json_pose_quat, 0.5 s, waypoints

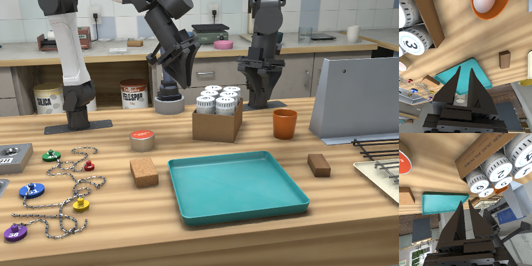R 262 -15 160, 40 42 -82, -53 83 17, 14. L 391 152 149, 11 -16 -98, 77 63 -1, 22. Camera 1230 -277 426, -89 27 -38, 30 95 -1
{"right": {"position": [0.262, -0.015, 0.160], "rotation": [0.258, -0.241, 0.922, 0.161], "gripper": 0.014}, "left": {"position": [0.391, 0.152, 0.149], "rotation": [0.084, 0.425, 0.900, -0.048], "gripper": 0.022}}

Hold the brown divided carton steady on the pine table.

{"right": {"position": [0.250, -0.028, 0.138], "rotation": [0.402, -0.381, 0.800, 0.230]}, "left": {"position": [0.430, 0.055, 0.085], "rotation": [0.088, 0.660, 0.742, -0.076]}}
